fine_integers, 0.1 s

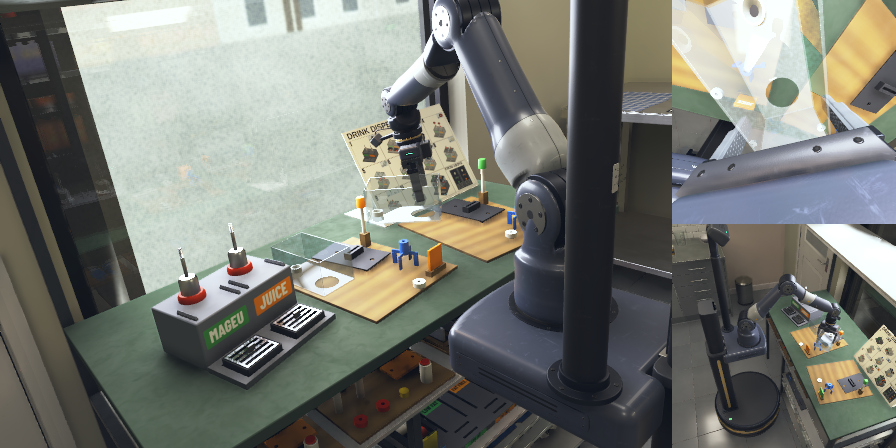R 545 -198 184, -11 -9 -99, 63 -77 0, 102. Base. Camera -348 718 620, 75 -55 -37, -62 -77 -13
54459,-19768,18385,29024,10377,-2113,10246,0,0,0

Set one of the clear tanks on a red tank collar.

53485,-16960,19613,28104,12622,-2001,9251,-3,10,0
